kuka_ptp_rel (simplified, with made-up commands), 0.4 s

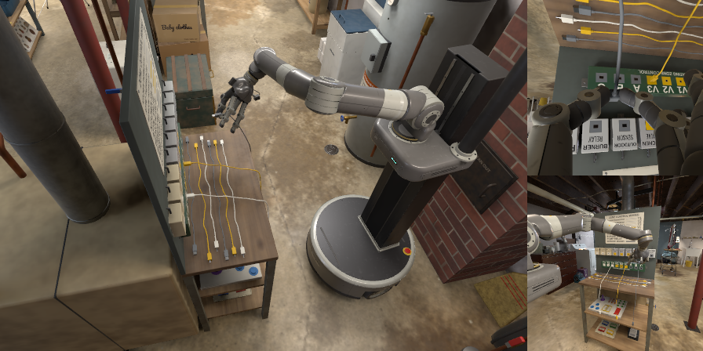R joints 0 73 -74 92 -32 -98 21, 684 -392 1012, 70 8 -71, -5 100 7, 8, tips 0 -18 175, 30 95 176, 0 14 178, -30 94 176. Torso joints 816. Base. Camera 893 680 1919, -23 -59 -77, -95 32 3

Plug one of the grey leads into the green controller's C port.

PTP_REL {A1 1.15, A2 6.02, A3 0.30, A4 -11.58, A5 0.10, A6 9.85, A7 6.42}
GRIP(0.0)
